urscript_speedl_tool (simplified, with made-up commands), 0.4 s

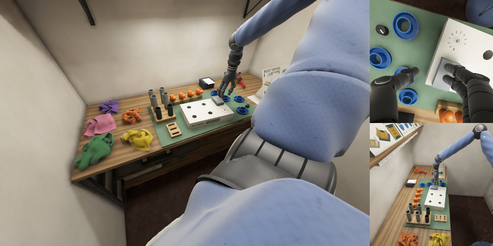R 303 492 811, 0 100 -2, -83 -1 -55, 57, tips 0 -41 177, 15 39 178, -15 39 178. Base. Head -46 44. Camera 630, 0 70 72, 100 0 0

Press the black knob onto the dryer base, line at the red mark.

speedl(in_tool([0.122, -0.198, 0.017, 0.02, -0.01, -1.41]), a=5)
rq_move(175)
set_thumb([0.000, 0.005, 0.000])
set_index([0.000, -0.007, -0.001])
set_middle([0.000, -0.007, -0.001])
set_base([0.000, 0.000, 0.002])
set_head([0.00, 0.00])
